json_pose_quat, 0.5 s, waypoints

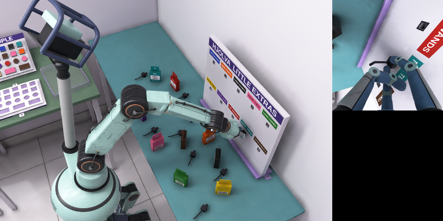R 625 -160 988, 62 1 -79, 79 0 62, 24, tips 0 28 102, 15 6 150, -15 6 150. Base. Camera -35 -839 2231, 26 59 -76, 91 -42 -2
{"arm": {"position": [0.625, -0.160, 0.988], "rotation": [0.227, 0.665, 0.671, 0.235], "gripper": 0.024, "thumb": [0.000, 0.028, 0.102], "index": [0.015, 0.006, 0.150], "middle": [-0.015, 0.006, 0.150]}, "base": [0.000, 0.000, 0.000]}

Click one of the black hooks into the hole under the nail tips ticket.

{"arm": {"position": [0.642, -0.159, 0.987], "rotation": [0.226, 0.666, 0.672, 0.234], "gripper": 0.008, "thumb": [0.000, 0.028, 0.101], "index": [0.005, 0.005, 0.147], "middle": [-0.005, 0.004, 0.146]}}
